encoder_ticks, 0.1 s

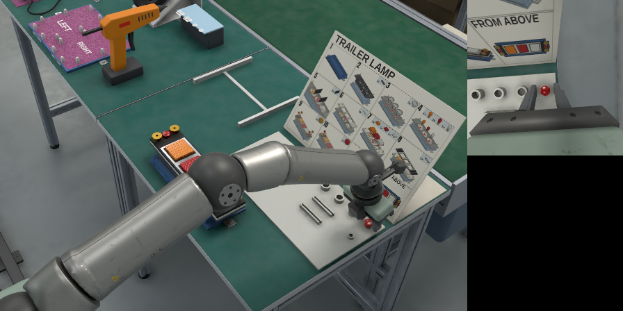R joints -1 68 -12 50 16 46 -11, 806 -47 29, 29 0 -96, -1 -100 0, 34. Torso joints 514. Base. Camera 38 -549 1089, 42 57 -70, 81 -59 1
2033,2821,1907,2617,2232,2575,1925,34,514,0,0,2048

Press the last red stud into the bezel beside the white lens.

2033,2822,1907,2616,2232,2576,1925,0,514,0,0,2048
